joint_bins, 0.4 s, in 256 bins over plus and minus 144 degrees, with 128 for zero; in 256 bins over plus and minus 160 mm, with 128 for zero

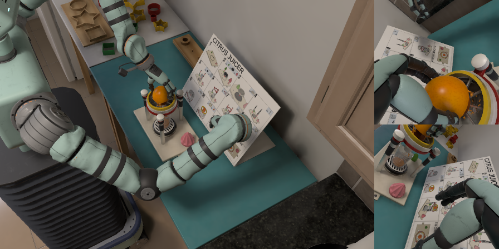R joints 36 37 11 84 123 -139 -6, 484 -339 1034, 0 0 -100, 28 96 0, 81, tips 12 -8 104, 18 86 105, 3 86 105. L joints 123 22 -124 106 48 -21 106, 414 -78 1022, 1 0 -100, -62 78 -1, 51, tips 11 -8 104, 18 -71 105, 3 -72 105. Torso joints 332. Base. Camera 93 -875 1999, 28 52 -81, 88 -48 -1

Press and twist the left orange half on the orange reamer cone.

128 128 128 128 128 128 128 255 128 128 128 128 128 128 128 128 128 128 128 128 128 128 128 128 115 128 128 128 128 128 128 128 128 128 128 128 128 128
